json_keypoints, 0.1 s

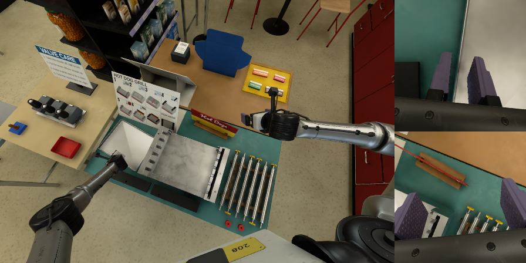R 417 -331 380, 62 -6 -79, -10 -99 0, 94. L 533 406 39, 47 46 -76, 69 -72 0, 24. Base. Head -17 69. Camera 213 -17 942, 34 -11 -93, -29 -96 0
{"right": {"points": [342.8, -323.6, 473.7, 422.5, -274.4, 379.5, 411.0, -387.8, 379.5]}, "left": {"points": [476.0, 351.6, 129.5, 547.9, 390.4, 38.9, 517.4, 422.0, 38.9]}, "base": [0.0, 0.0, 0.000], "head": [-0.299, 1.202]}

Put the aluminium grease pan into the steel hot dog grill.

{"right": {"points": [342.8, -323.5, 473.7, 422.4, -274.2, 379.6, 411.0, -387.6, 379.5]}, "left": {"points": [476.1, 351.9, 117.8, 539.6, 399.0, 27.0, 525.7, 413.4, 26.9]}}
